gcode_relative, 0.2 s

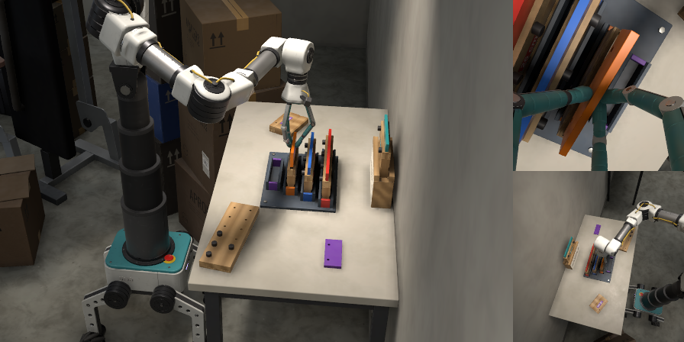R 536 -131 142, -3 -13 -99, -100 1 3, 4, tips 0 -13 199, 5 4 199, -4 4 199. Base. Camera 670 -2066 1381, -10 82 -57, 99 13 0

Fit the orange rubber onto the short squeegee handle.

G91 G1 X0.5 Y2.5 Z-2.0 A0.5 B0.1 C0.0 S0.0
